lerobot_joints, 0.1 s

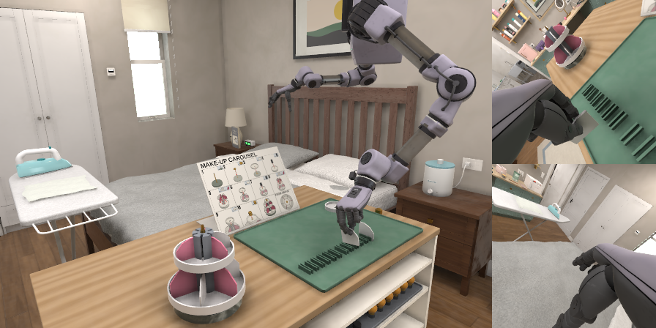R joints -23 54 126 19 -51 44, 438 -412 404, 19 2 -98, 98 -7 19, 96, tips 15 -12 123, 26 105 124, 5 106 125, -16 106 122, -40 102 103. L joints -53 20 90 -50 -32 102, 78 454 117, -8 10 -99, -71 -71 -1, 0, tips 15 -39 124, 21 -54 125, 5 -52 125, -12 -41 58, -27 -38 53. Torso joints 737. Base. Camera 120 1458 603, 26 -93 -26, -96 -26 -4
{"right_j1.pos": -22.7, "right_j2.pos": 54.4, "right_j3.pos": 126.1, "right_j4.pos": 19.1, "right_j5.pos": -50.8, "right_j6.pos": 44.0, "right_grip.pos": 100, "right_thumb_x.pos": 15.0, "right_thumb_y.pos": -12.1, "right_thumb_z.pos": 123.1, "right_index_x.pos": 25.9, "right_index_y.pos": 105.4, "right_index_z.pos": 124.4, "right_middle_x.pos": 5.0, "right_middle_y.pos": 106.3, "right_middle_z.pos": 125.3, "right_ring_x.pos": -16.1, "right_ring_y.pos": 106.2, "right_ring_z.pos": 121.7, "right_little_x.pos": -39.7, "right_little_y.pos": 102.0, "right_little_z.pos": 103.2, "left_j1.pos": -52.9, "left_j2.pos": 19.8, "left_j3.pos": 89.9, "left_j4.pos": -49.7, "left_j5.pos": -32.4, "left_j6.pos": 101.9, "left_grip.pos": 0, "left_thumb_x.pos": 15.1, "left_thumb_y.pos": -39.4, "left_thumb_z.pos": 124.4, "left_index_x.pos": 21.1, "left_index_y.pos": -54.3, "left_index_z.pos": 125.3, "left_middle_x.pos": 5.0, "left_middle_y.pos": -51.9, "left_middle_z.pos": 125.4, "left_ring_x.pos": -11.6, "left_ring_y.pos": -41.0, "left_ring_z.pos": 58.0, "left_little_x.pos": -27.3, "left_little_y.pos": -38.4, "left_little_z.pos": 53.4, "t1.pos": 737.1, "forward.pos": 0.0, "left.pos": 0.0, "turn_left.pos": 0.0}

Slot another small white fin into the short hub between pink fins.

{"right_j1.pos": -22.7, "right_j2.pos": 54.4, "right_j3.pos": 126.1, "right_j4.pos": 19.0, "right_j5.pos": -50.8, "right_j6.pos": 43.9, "right_grip.pos": 100, "right_thumb_x.pos": 15.0, "right_thumb_y.pos": -12.0, "right_thumb_z.pos": 123.1, "right_index_x.pos": 25.9, "right_index_y.pos": 105.4, "right_index_z.pos": 124.4, "right_middle_x.pos": 5.0, "right_middle_y.pos": 106.3, "right_middle_z.pos": 125.3, "right_ring_x.pos": -16.1, "right_ring_y.pos": 106.2, "right_ring_z.pos": 121.8, "right_little_x.pos": -39.7, "right_little_y.pos": 102.0, "right_little_z.pos": 103.2, "left_j1.pos": -50.2, "left_j2.pos": 28.5, "left_j3.pos": 91.6, "left_j4.pos": -32.2, "left_j5.pos": -34.0, "left_j6.pos": 88.7, "left_grip.pos": 0, "left_thumb_x.pos": 16.8, "left_thumb_y.pos": -56.4, "left_thumb_z.pos": 117.8, "left_index_x.pos": 20.1, "left_index_y.pos": -46.0, "left_index_z.pos": 121.7, "left_middle_x.pos": 5.0, "left_middle_y.pos": -43.4, "left_middle_z.pos": 121.2, "left_ring_x.pos": -11.5, "left_ring_y.pos": -41.4, "left_ring_z.pos": 57.1, "left_little_x.pos": -27.2, "left_little_y.pos": -38.8, "left_little_z.pos": 52.8, "t1.pos": 737.2, "forward.pos": 0.0, "left.pos": 0.0, "turn_left.pos": 0.0}
